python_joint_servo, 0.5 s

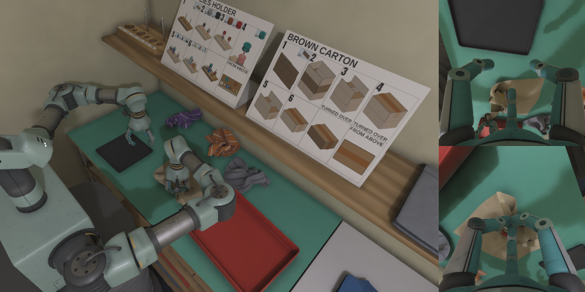R joints 92 16 -97 100 -119 102 122, 456 -18 78, -4 -1 -100, -33 94 1, 0, tips 0 -9 142, 7 2 142, -6 4 141. L joints 90 50 -87 102 -127 114 55, 497 276 120, 0 0 -100, 76 65 0, 70, tips 0 42 147, 37 -21 147, -37 -21 146. Torso joints 293. Base. Camera 47 -579 1043, 53 46 -71, 70 -71 6
right.servo_j([1.604, 0.281, -1.685, 1.739, -2.070, 1.773, 2.132])
right.gripper.move(0.000)
right.move_thumb(0.000, -0.009, 0.142)
right.move_index(0.007, 0.002, 0.142)
right.move_middle(-0.006, 0.004, 0.141)
left.servo_j([1.576, 0.871, -1.510, 1.782, -2.217, 1.995, 0.960])
left.gripper.move(0.070)
left.move_thumb(0.000, 0.042, 0.147)
left.move_index(0.037, -0.021, 0.147)
left.move_middle(-0.037, -0.021, 0.146)
torso.move(0.293)
base.move(0.000, 0.000, 0.000)

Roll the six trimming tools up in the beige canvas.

right.servo_j([1.599, 0.262, -1.713, 1.521, -1.965, 1.812, 1.901])
right.gripper.move(0.026)
right.move_thumb(0.000, 0.013, 0.126)
right.move_index(-0.022, -0.012, 0.115)
right.move_middle(0.022, -0.013, 0.115)
left.move_index(0.038, -0.021, 0.147)
left.move_middle(-0.038, -0.022, 0.147)
